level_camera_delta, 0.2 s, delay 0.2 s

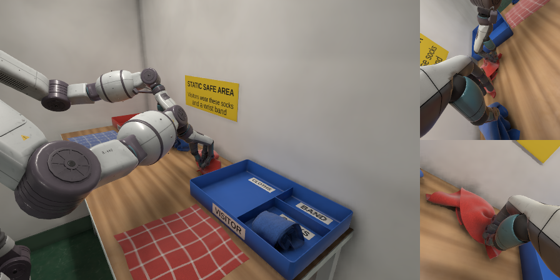R -31 441 870, 4 100 3, 88 -5 47, 0, tips 22 55 153, 32 64 155, 6 56 152. L -187 340 1067, 13 99 10, -72 3 70, 41, tips 21 -27 153, 30 -88 155, 6 -88 155. Base. Camera 477, 0 36 93, 100 -1 0

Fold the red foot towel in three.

R485467489500495500500t504531485i496478490m500494496 L500500499500500500501t500500500i500500500m500500499 B500500500
